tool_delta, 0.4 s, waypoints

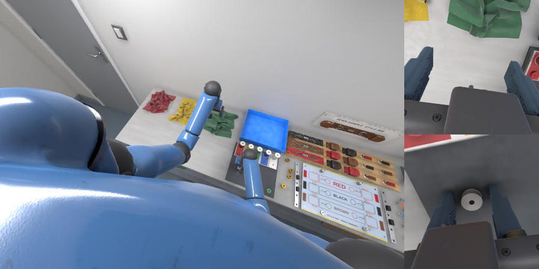R 249 910 240, 0 100 -1, 93 -1 -36, 46. L 62 666 508, 7 98 18, 93 0 -36, 94. Base. Camera 1752, 0 88 47, 100 0 0

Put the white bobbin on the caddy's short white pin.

R500500500500501500464 L500500500 B500500500
